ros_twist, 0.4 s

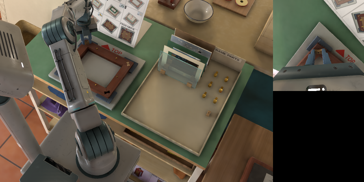R 545 381 54, -6 -5 -100, 70 -71 0, 22. Base. Camera -280 -302 1319, 47 23 -85, 49 -87 4

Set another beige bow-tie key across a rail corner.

twist: {linear: {x: -0.005, y: -0.005, z: -0.008}, angular: {x: 0.13, y: -0.12, z: 0.00}}
gripper: {position: 0.013}
cmd_vel: {linear: {x: 0.000, y: 0.000}, angular: {z: 0.000}}
